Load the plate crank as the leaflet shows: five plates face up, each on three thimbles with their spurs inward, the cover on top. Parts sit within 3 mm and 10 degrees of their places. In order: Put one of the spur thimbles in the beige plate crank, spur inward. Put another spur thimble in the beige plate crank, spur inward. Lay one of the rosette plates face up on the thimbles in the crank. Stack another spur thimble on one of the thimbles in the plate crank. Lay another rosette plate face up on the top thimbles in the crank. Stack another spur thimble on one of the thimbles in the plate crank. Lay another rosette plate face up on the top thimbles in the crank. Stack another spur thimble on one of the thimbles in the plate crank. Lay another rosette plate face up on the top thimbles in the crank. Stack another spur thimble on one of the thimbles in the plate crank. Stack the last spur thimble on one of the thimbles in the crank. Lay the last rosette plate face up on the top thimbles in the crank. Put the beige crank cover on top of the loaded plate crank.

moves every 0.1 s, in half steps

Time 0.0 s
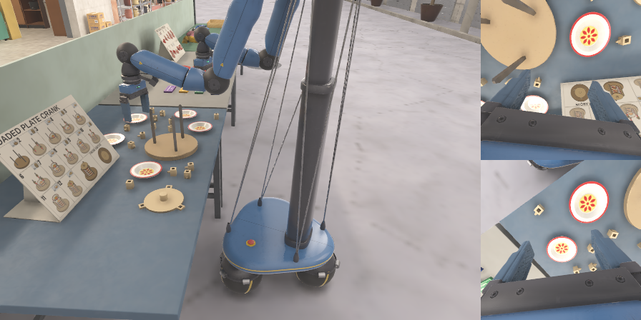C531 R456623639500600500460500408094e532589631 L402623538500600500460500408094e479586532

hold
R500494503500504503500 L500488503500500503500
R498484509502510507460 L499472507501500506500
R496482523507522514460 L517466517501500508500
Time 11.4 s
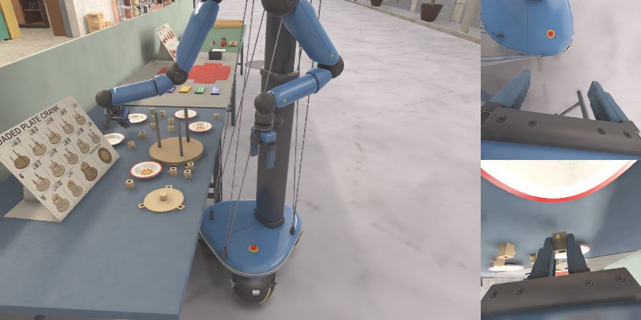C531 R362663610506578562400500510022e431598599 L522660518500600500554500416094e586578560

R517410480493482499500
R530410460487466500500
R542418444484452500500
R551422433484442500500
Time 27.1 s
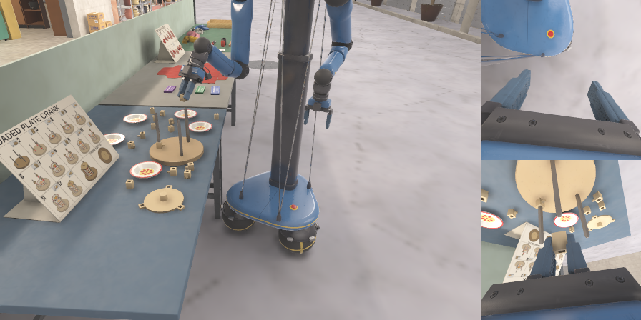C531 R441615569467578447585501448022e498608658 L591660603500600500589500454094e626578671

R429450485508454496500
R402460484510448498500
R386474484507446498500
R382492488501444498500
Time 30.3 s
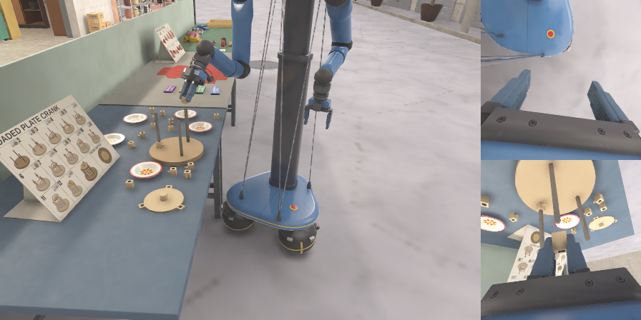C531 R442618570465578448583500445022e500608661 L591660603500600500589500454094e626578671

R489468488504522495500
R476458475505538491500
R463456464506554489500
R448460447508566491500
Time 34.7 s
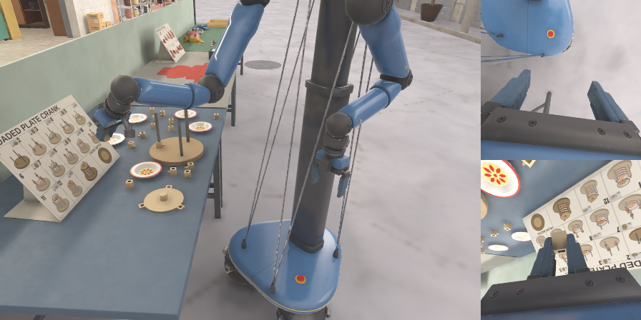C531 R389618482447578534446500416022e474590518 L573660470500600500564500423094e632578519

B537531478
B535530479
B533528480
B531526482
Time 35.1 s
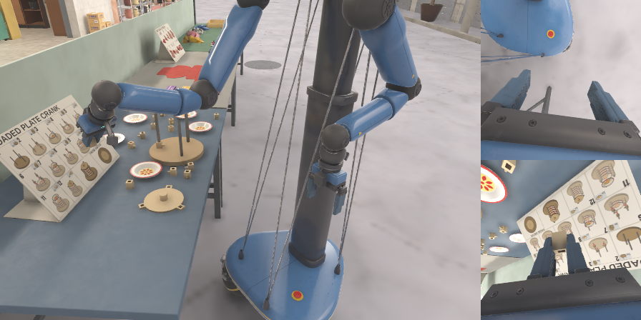C531 R382618473450578538440500420022e469590504 L566660449500600500559500419094e627578495

B528524483
B525521485
B523519486
B520517488
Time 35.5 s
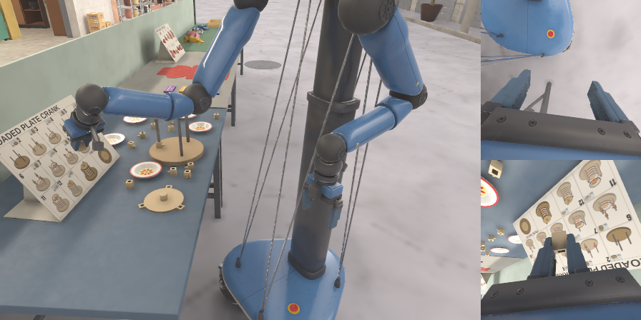C531 R377618466452578540437500423022e465590494 L559660434500600500555500416094e623578477

B517514490
B513511492
B510509494
B507506496
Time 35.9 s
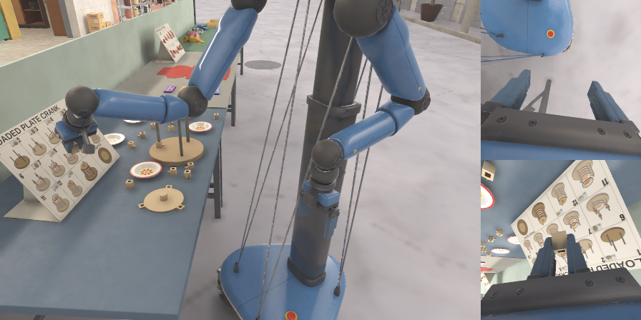C531 R374618463453578541435500424022e463590488 L555660426500600500553500415094e620578467

B504503498
hold
hold
hold
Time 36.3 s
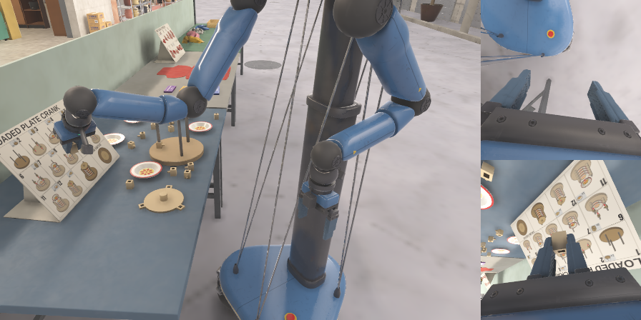C531 R374618463453578541434500425022e462590487 L554660425500600500552500415094e619578466

hold
hold
R511498515500502500500
R526496535500506500500
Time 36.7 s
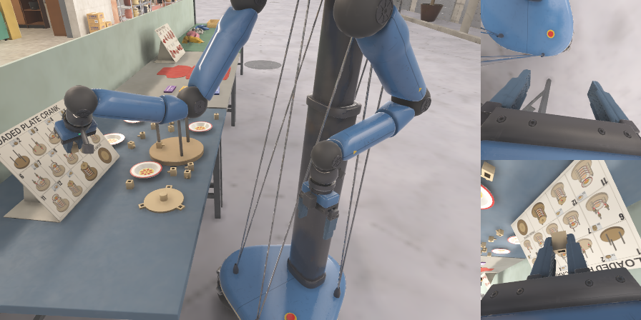C531 R375618464453578542434500425022e463590488 L554660425500600500552500415094e619578466

R544494560502508501500
R560490581502512501500
R571490596502514504500
R575488601502514507500
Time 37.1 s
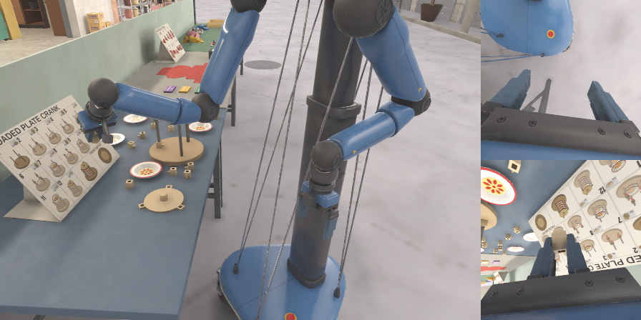C531 R387616480455577545428499430022e473599498 L554659425500600500552500415094e619578466

R576486602502514510500
R575486604503514513500
R575484604503512515500
R575484604503510518500
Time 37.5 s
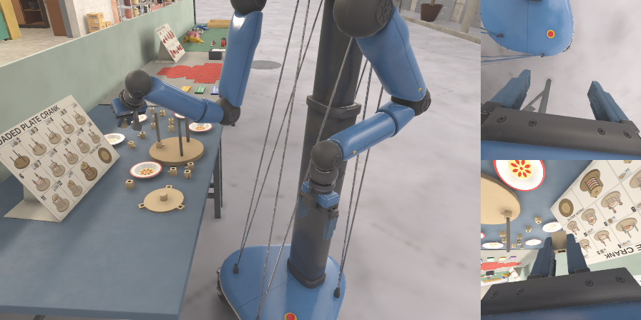C531 R403613503452572550423492437022e491606512 L554660425500600500552500415094e619578466

R578486604501510514500
R582488602501512508500
R588494594498516499500
R593502588497518487500
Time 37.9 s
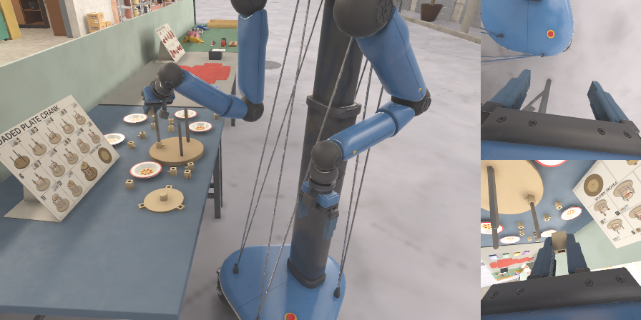C531 R421610524452570553418487444022e511608525 L554659425500600500552500415094e619578466

R594512578497520479500
R587524567496520473500
R559532544498514480500
R532534521499508489500
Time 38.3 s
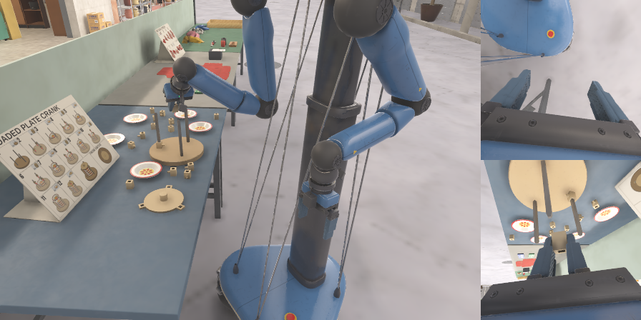C531 R439615539470577556411498455022e524606528 L554660425500600500552500415094e619578466

R512522507
hold
hold
R500500500
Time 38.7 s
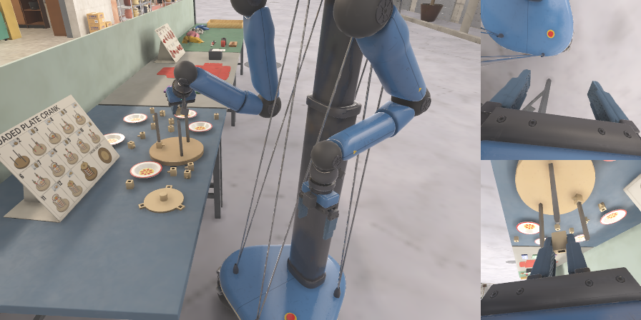C531 R440618539473578557410500456022e525606528 L554660425500600500552500415094e619578466

R500502500
R500514500
R499526502
R499530502
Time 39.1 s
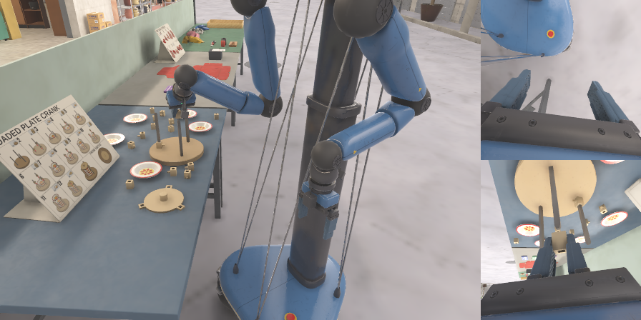C531 R440621540473578557410500456022e527605528 L554660425500600500552500415094e619578466

R502528501
R500528500
R500532500
R501552498498498499500
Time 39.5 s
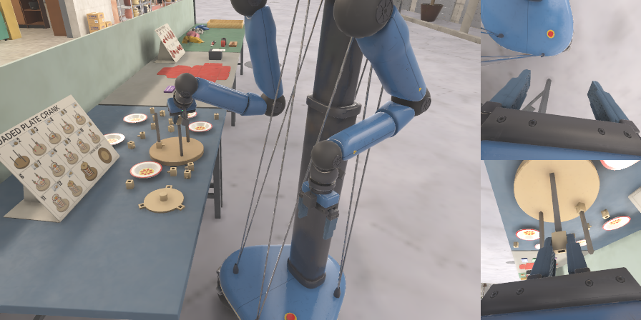C531 R440629540472577557410500456022e529605529 L554659425500600500552500415094e619578466

R501570498
R500582497
R500586497
R501588498
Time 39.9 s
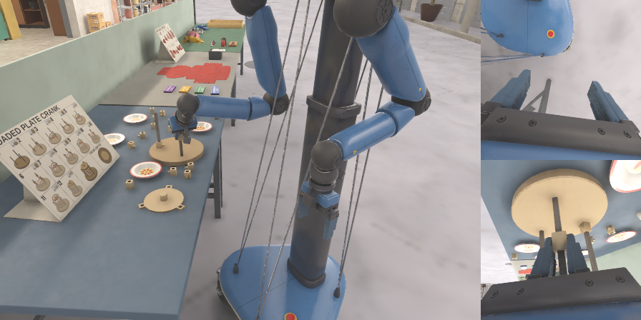C531 R440647540472578557410501456022e532604530 L554659425500600500552500415094e619578466

R501584498
R500568497
R500550497
R501534498
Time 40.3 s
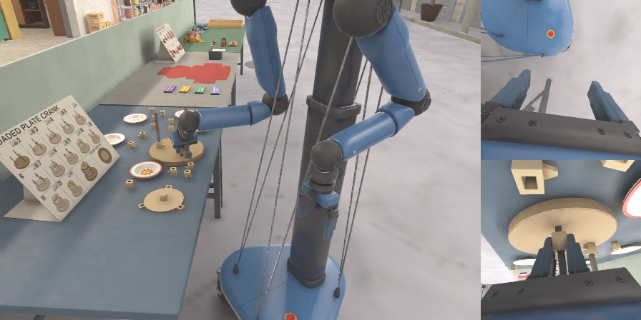C531 R440661540472578557410501456022e532604530 L554659425500600500552500415094e619578466

R501522498498500499515
R500510497500500500509
hold
hold
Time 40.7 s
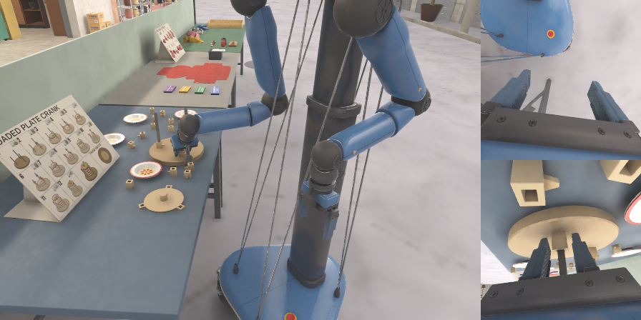C531 R440663540472578557410501456037e531604530 L554660425500600500552500415094e619578466

hold
hold
hold
hold
R505484491
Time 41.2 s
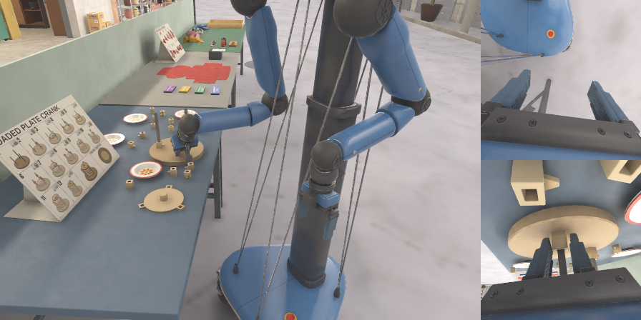C531 R440663540472578557410501456031e532604530 L554660425500600500552500415094e619578466

R511466481
R517440470
R528424463498506499504
R559446473497520500500
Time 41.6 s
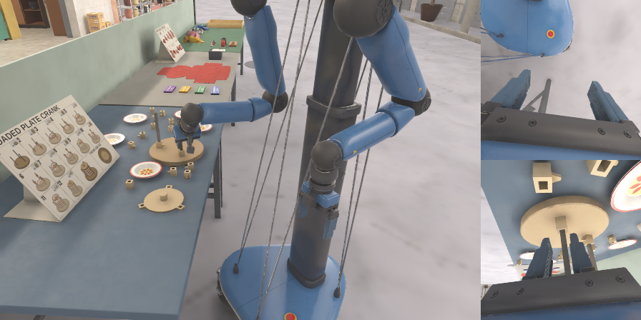C531 R446649533474578557409500459031e532603534 L554660425500600500552500415094e619578466

R586482488499530502500
R577506499500528500500
R552514507501520498500
R526512506501512498500
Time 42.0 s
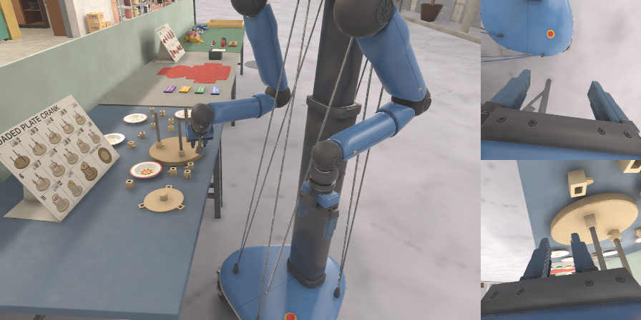C531 R460650533484578561403500475035e535601542 L555659425500600500552500415094e619578466

hold
hold
hold
hold
hold
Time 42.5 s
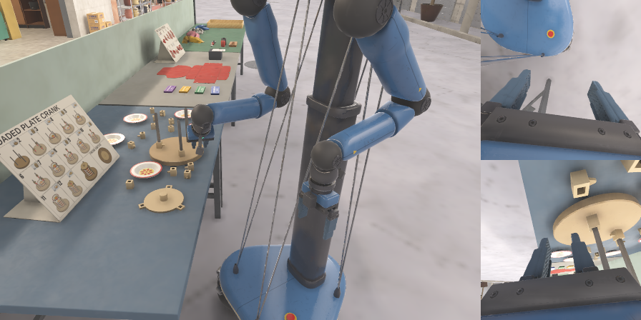C531 R460651533485578561403500476035e535601542 L554660425500600500552500415094e619578466

B499499500
B497498501
B495495503
B492493505
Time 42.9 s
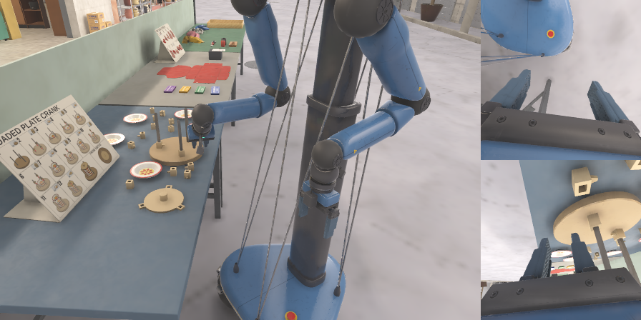C531 R460650534485578561403500476035e535601543 L555660427500600500553500415094e620578468

B489490507
B486488509
B484485510
B482483511
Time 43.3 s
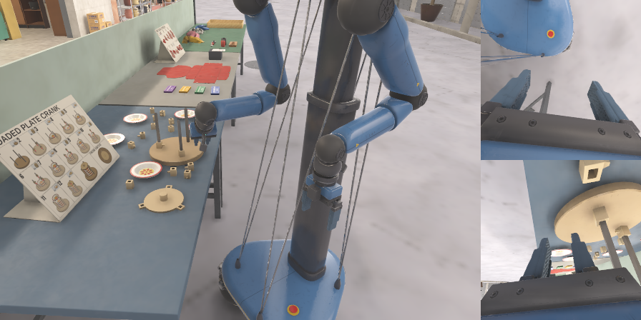C531 R462651540483578560404500473035e536601550 L559660436500600500555500417094e623578477

B479480513
B477478515
B475476516
B473475517
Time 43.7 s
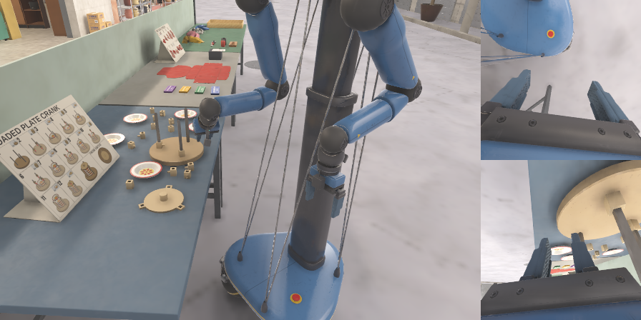C531 R463651550480578560405500469035e537601563 L565660450500600500559500419094e626578493

B470473518
B469471520
B468469521
B466468521
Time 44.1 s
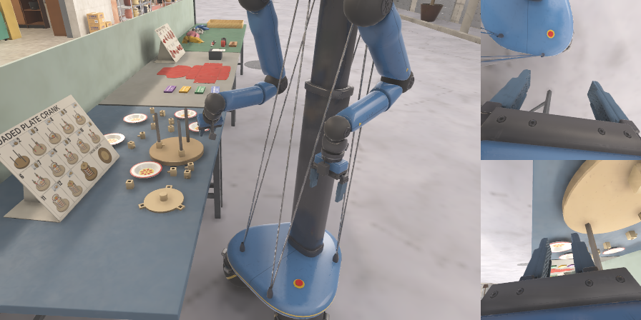C531 R464650562477578558407500463035e537601580 L572660469500600500564500423094e630578516

B464467522
B464466523
B463465523
B462464524
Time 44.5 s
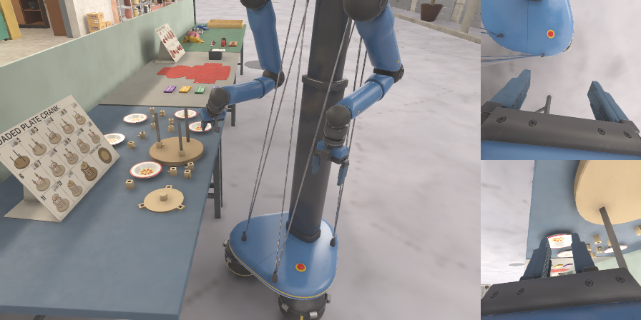C531 R464651576473578557410500457035e536601600 L578660489500600500568500427094e634578542

B461464525
B462463525
R500500500 B461463524
B461463524
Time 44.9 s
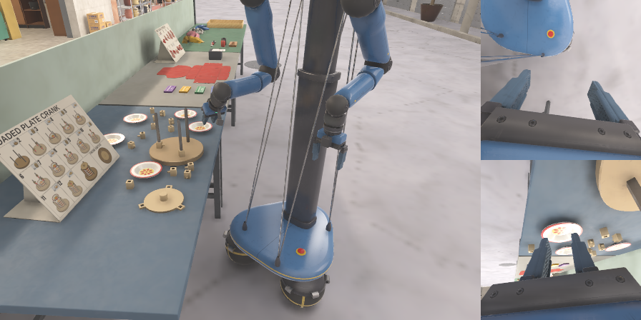C531 R463651594469578554414500450035e533601621 L584660518500600500574500433094e635578571

B461464524
B462464524
B463465524
B464465524
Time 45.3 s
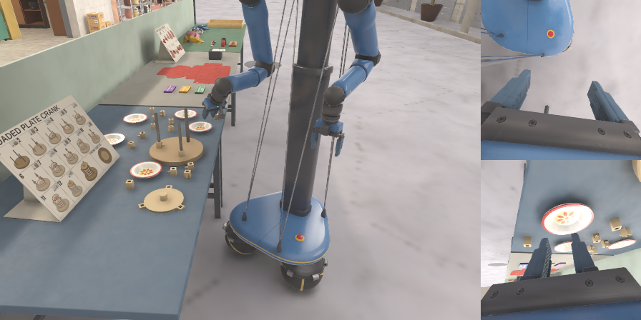C531 R462651609465578552418500443035e529601642 L588659542500600500579500439094e634578600

B464466523
B465467521
B467469521
B468470520
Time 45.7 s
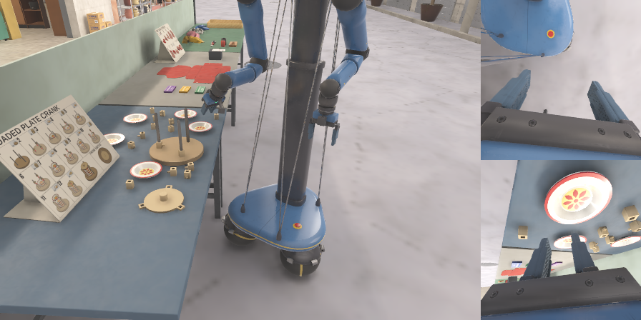C531 R459651623461578549422500438035e524601660 L589659565500600500583500444094e632578625

B470472519
B472474518
B474476517
B475477515
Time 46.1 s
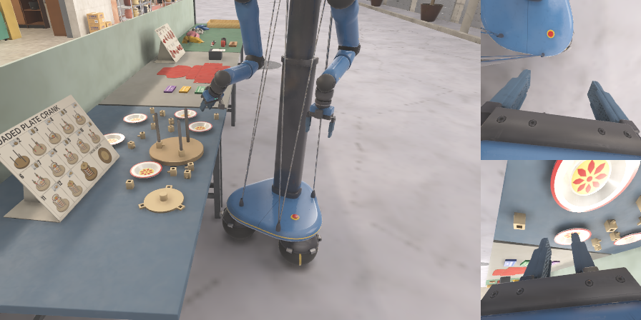C531 R456651634459578547425500434035e518601675 L589659583500600500586500449094e628578646

B478479513
B480482512
B483485511
B485487509
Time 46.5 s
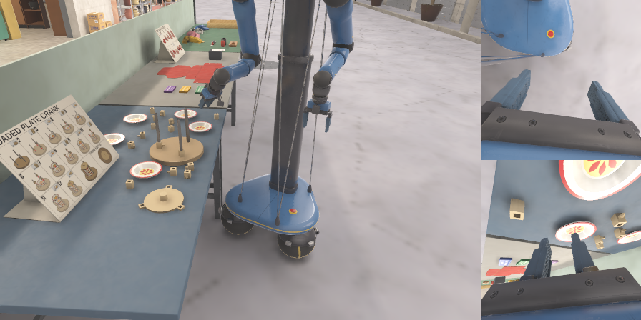C531 R453651642457578545427500431035e514601686 L588659595500600500588500452094e625578661

B488489508
B491491506
B494493504
B496496502
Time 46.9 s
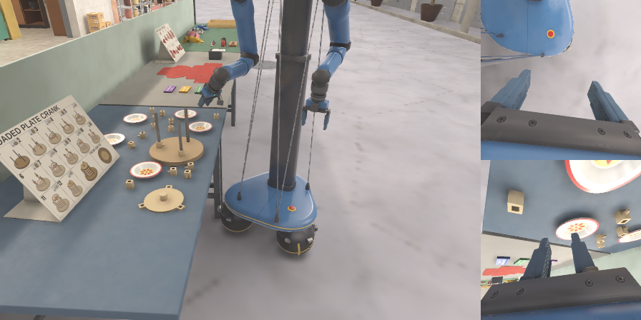C531 R452651645456578545428500430035e512601690 L588659601500600500588500453094e623578668

hold
hold
R485498493502504501500
R462496487500508503500
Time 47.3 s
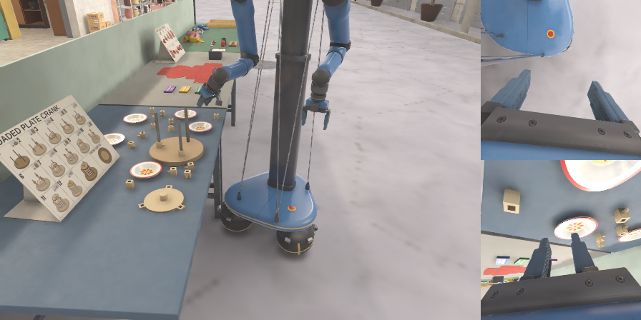C531 R450650644457578546427500432035e512601689 L588660600500600500588500453094e623578668

R433496478500512503500
R409498471502514501500
R392504465502516501500
R386514462500516500500
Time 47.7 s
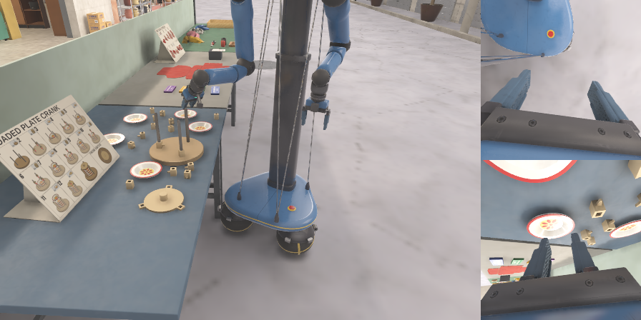C531 R429651638462577551420500440035e507607671 L588659601500600500588500453094e623578668

R393526466498514499500
R408534473498512499500
R440538481500508500500
R472536490
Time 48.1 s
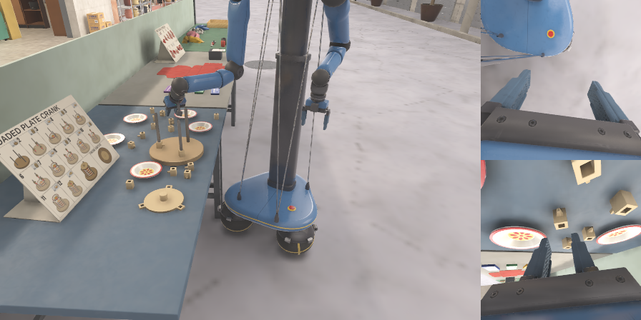C531 R413658633467577554415501447035e492608655 L588659600500600500588500453094e623578668

R493522496
hold
R501500498
hold
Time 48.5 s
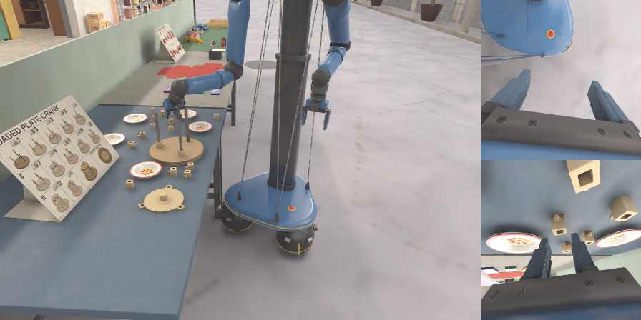C531 R412660633466577554415500447035e491608654 L588660601500600500588500453094e623578668

R498498499
R494488501
R485478503500502500500
R462472508
